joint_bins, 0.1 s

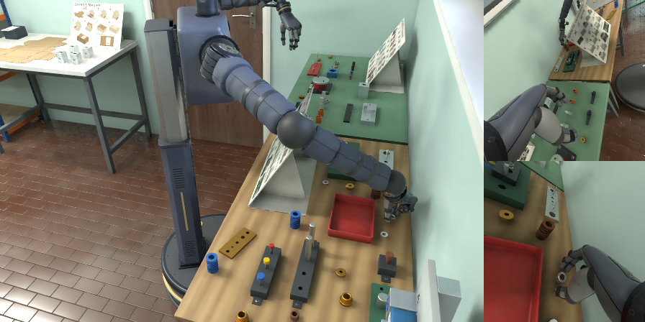R joints 65 63 -100 59 141 -36 -74, 553 -473 820, 0 0 -100, 79 62 0, 34, tips 15 22 124, 24 71 125, 6 71 125, -10 40 66, -22 39 59. L joints 103 90 -98 103 123 -75 -60, 418 400 1093, 0 0 -100, -33 94 0, 57, tips 15 -11 124, 24 -82 125, 6 -83 126, -10 -40 66, -21 -40 59. Torso joints 758. Base. Camera -5 -1329 1672, 9 82 -56, 99 -13 -4

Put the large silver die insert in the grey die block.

128 128 128 128 128 128 128 70 128 129 128 128 127 128 128 127 128 128 128 128 128 128 128 128 128 128 128 128 128 128 150 128 128 128 128 128 128 128 128 128 128 128 128 128 128 128 128 128 128 128
